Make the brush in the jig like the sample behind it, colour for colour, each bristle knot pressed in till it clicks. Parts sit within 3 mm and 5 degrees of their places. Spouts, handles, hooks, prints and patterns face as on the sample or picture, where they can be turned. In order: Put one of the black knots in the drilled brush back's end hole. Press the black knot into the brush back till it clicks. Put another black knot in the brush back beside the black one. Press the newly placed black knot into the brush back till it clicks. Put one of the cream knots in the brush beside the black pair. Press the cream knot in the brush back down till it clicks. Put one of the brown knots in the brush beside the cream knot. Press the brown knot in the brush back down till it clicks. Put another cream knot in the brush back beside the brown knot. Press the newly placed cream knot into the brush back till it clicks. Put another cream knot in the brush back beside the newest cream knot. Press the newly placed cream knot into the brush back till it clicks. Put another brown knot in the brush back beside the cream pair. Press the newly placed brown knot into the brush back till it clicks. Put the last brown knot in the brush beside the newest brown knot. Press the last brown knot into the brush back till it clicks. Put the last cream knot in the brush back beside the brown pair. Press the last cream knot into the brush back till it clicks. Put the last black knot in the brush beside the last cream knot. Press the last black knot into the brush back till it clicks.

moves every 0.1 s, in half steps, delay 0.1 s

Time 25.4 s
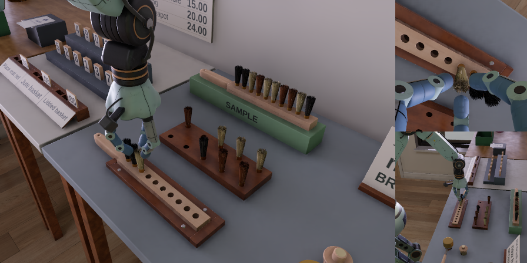C536 R474605382500600500430500571021t500482647i516509647m484509647e445483326

R500500500i498499499m503498499
R500506500t500504498i495497498m505497498
R500514500t500502499i498499499m502499499
R500518500t500503499i496498499m504498499
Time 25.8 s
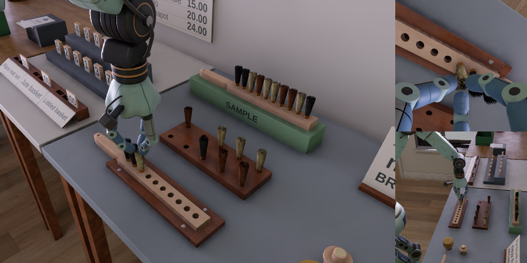C536 R474605382500600500430500571010t500487646i512507646m489506646e445483326

R501524498m503498499
R499530497
R498534499
R498538499
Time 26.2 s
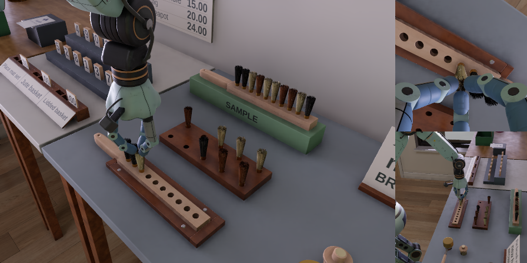C536 R474605382500600501430499571008t500488646i511506645m490506645e445483327

hold
hold
R500520500t500505498i494497497m506496497
R500504500t500506497i492496496m508495496
R500490500t500501499i497498498m504498498
